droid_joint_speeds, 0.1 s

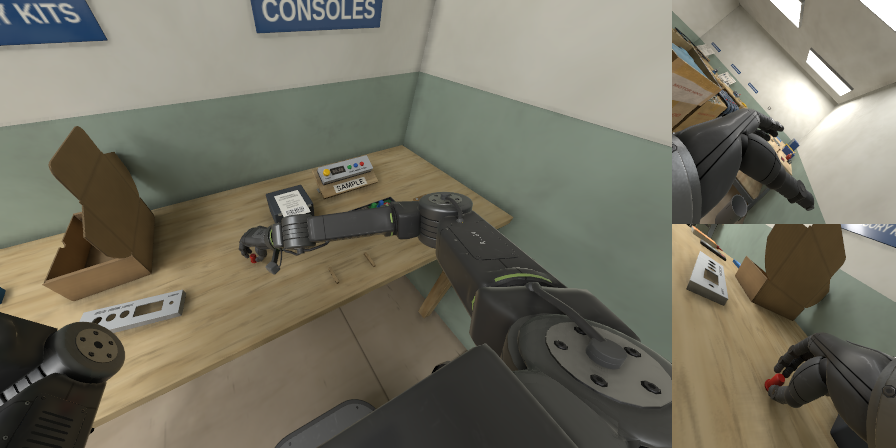R joints 70 34 -89 103 -146 37 -131, 549 14 822, 21 24 -95, 71 63 31, 17, tips 13 24 105, 20 52 105, 5 55 105, -8 34 55, -18 32 50. L joints 58 8 20 131 -60 -71 73, 364 506 1297, 70 70 14, 72 -68 -17, 81, tips 13 10 103, 18 -89 104, 3 -89 105, -11 -90 102, -24 -88 86. Torso joints 635. Base. Head -25 45. Camera 128 -34 1307, 64 -30 -71, -42 -91 0

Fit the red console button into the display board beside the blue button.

[-0.01, 0.01, 0.00, 0.00, 0.00, -0.01, 0.00, 0.86, 0.000, 0.000, 0.000, 0.001, -0.009, 0.002, 0.000, 0.000, 0.000, 0.000, 0.000, 0.000, 0.000, 0.000, 0.000, 0.00, 0.00, 0.00, 0.00, 0.00, 0.00, 0.00, 0.00, 0.000, 0.000, 0.000, 0.000, 0.000, 0.000, 0.000, 0.000, 0.000, 0.000, 0.000, 0.000, 0.000, 0.000, 0.000, 0.000, 0.000, 0.000, 0.00, 0.00, 0.00]
